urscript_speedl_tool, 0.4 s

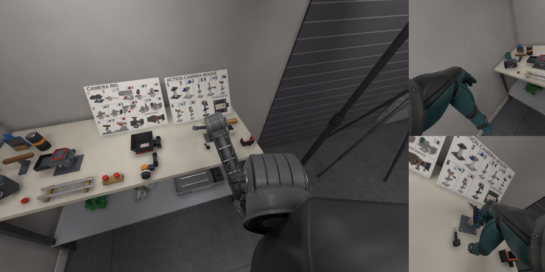R 36 607 585, 1 100 4, 6 -4 100, 26, tips 15 18 124, 15 76 125, 6 43 74, -10 40 66. L -476 295 -128, -12 98 16, 98 14 -12, 96, tips 15 12 123, 21 -106 124, 4 -106 125, -13 -107 122. Base. Head -86 46. Camera 1570, 0 72 69, 100 0 0

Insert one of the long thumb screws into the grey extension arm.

speedl(in_tool([0.005, -0.024, 0.075, 0.06, 0.17, 1.11]), a=5) # right
rq_move(187) # right
set_thumb([0.000, 0.000, 0.000]) # right
set_index([0.000, 0.000, 0.000]) # right
set_middle([0.000, 0.000, 0.000]) # right
set_ring([0.000, 0.000, 0.000]) # right
speedl(in_tool([0.000, 0.000, 0.000, 0.00, 0.00, 0.00]), a=5) # left
rq_move(0) # left
set_thumb([0.000, 0.000, 0.000]) # left
set_index([0.000, 0.000, 0.000]) # left
set_middle([0.000, 0.000, 0.000]) # left
set_ring([0.000, 0.000, 0.000]) # left
set_base([0.000, 0.000, 0.000])
set_head([0.00, 0.00])
